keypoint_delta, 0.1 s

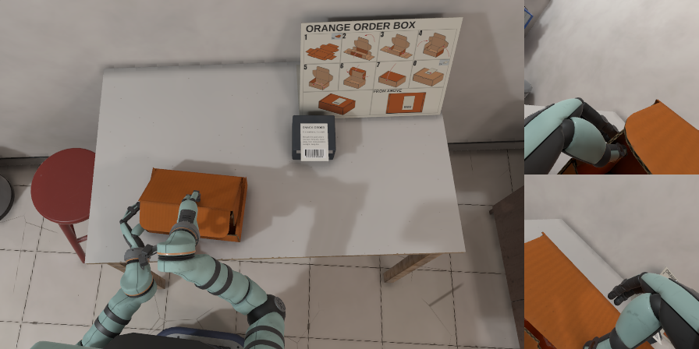R -200 1149 315, 2 98 20, 11 -20 97, 61, tips 13 3 105, 18 76 106, 4 77 106. L -337 1218 356, 48 4 87, 88 0 -48, 6, tips 12 -29 105, 17 -47 107, 3 -49 106. Base. Camera 1326, -2 94 34, 100 3 0

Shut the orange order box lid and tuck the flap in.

R501505506499498482500505492t500499500i500500500m500500500 L498500500520501488489501507t500511500i500484498m500490500 B500500500
